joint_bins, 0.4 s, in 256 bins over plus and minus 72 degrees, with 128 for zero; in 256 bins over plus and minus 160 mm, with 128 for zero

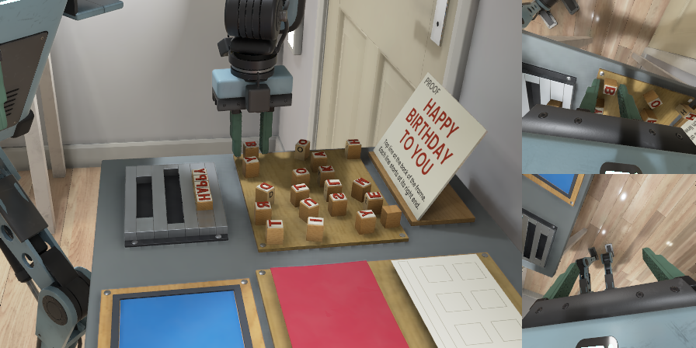R joints 144 49 -86 125 -66 98 -101, 387 -192 194, 0 0 -100, 0 -100 0, 110. L joints 120 56 -91 122 87 -88 -154, 440 245 25, 0 1 -100, 64 77 0, 32. Torso joints 328. Base. Camera 963 -470 493, -50 71 -51, 81 59 4

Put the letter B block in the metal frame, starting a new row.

128 128 128 128 128 128 128 255 128 129 128 128 128 129 127 0 128 128 128 128
